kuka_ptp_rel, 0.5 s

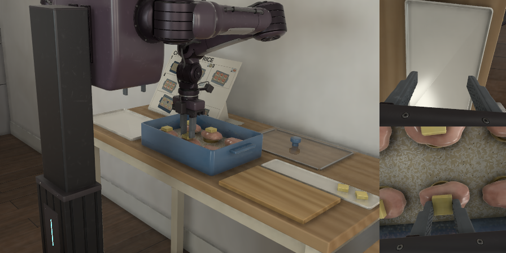R joints 89 12 -112 111 -70 -9 8, 331 -4 80, 0 0 -100, 0 -100 0, 29. L joints 118 78 -129 120 -77 -1 -140, 374 351 153, 0 0 -100, -100 1 0, 76. Torso joints 857. Base. Camera -621 -1003 560, 66 68 -31, 73 -69 2

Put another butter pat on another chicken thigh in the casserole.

R: PTP_REL {A1 -0.17, A2 -0.01, A3 -0.17, A4 -0.21, A5 0.16, A6 -0.15, A7 -0.20}
R: GRIP(44.2)
